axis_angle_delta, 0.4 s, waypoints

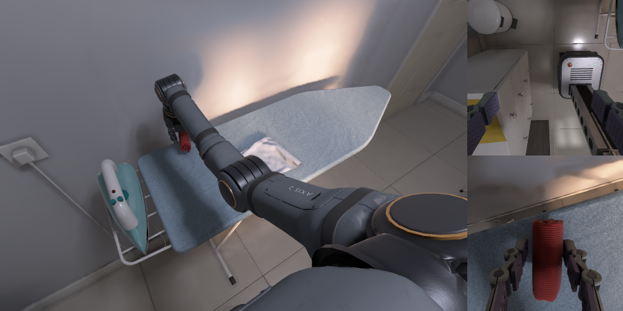R 685 -180 929, 20 -6 -98, -30 -95 0, 43. L 403 338 1197, 0 0 -100, 0 -100 0, 106. Camera 122 -38 1500, 54 -33 -77, -52 -85 0

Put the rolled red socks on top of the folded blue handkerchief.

right position: -5.9 -6.7 3.7; rotation: -0.23 0.97 -0.07 0.3; gripper: 4.0
left position: -0.2 0.0 0.0; rotation: 0.44 -0.90 0.04 0.2
